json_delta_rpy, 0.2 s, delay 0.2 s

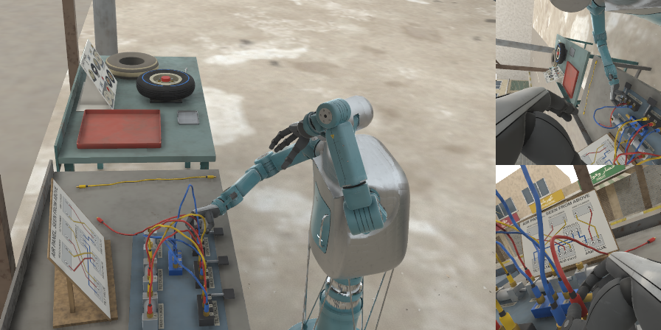R 581 -28 910, 22 89 -40, 97 -19 12, 1, tips 19 35 106, 18 58 108, 7 45 63. L 387 277 1392, 58 5 -81, 0 100 6, 96, tips 15 12 123, 21 -106 124, 4 -106 125. Base. Camera 753 1646 2153, -17 -85 -49, -98 16 7

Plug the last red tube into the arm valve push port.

{"right": {"position": {"x": -1.1, "y": -1.7, "z": -2.1}, "rotation": {"roll": -0.4, "pitch": -1.0, "yaw": 0.0}, "grip": 0.00}}
